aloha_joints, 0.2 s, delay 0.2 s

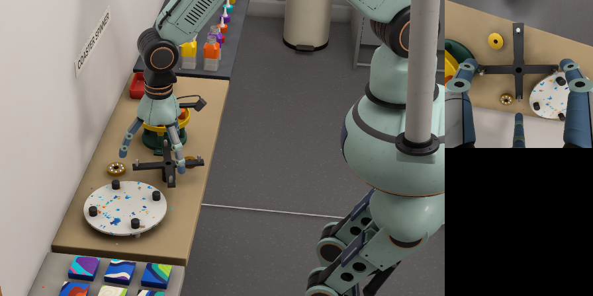R joints -30 40 94 -6 40 -50, 454 277 882, 1 0 -100, 10 99 0, 142, tips 0 -82 147, 71 41 146, -71 41 147. Torso joints 291. Base. Camera -41 1542 1840, 22 -79 -57, -96 -28 2
[-0.531, 0.695, 1.639, -0.096, 0.698, -0.865, 1.00, 0.000, -0.082, 0.147, 0.071, 0.041, 0.146, -0.071, 0.041, 0.147, 0.291, 0.000, 0.000, 0.000]

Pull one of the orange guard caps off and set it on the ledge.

[-0.513, 0.667, 1.664, -0.094, 0.700, -0.792, 0.85, 0.000, -0.068, 0.147, 0.057, 0.033, 0.147, -0.058, 0.033, 0.147, 0.291, 0.000, 0.000, 0.000]
